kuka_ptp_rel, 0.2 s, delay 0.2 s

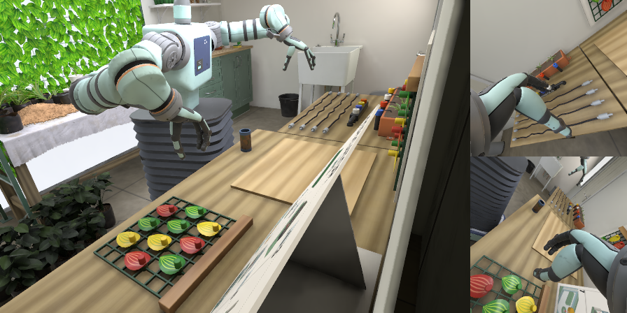R joints -22 73 46 82 156 -127 -34, 262 -593 158, -1 0 -100, 48 88 0, 40, tips 13 13 104, 20 65 105, 5 65 105. L joints 93 36 -63 111 100 -122 131, 468 -3 224, 0 0 -100, -100 0 0, 81, tips 13 10 103, 18 -89 104, 3 -90 105. Torso joints 259. Camera 500 -1109 412, -24 86 -45, 97 23 -7

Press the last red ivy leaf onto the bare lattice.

R: PTP_REL {A1 0.12, A2 0.00, A3 -0.13, A4 0.01, A5 -0.10, A6 0.08, A7 -0.02}
R: GRIP(39.8)
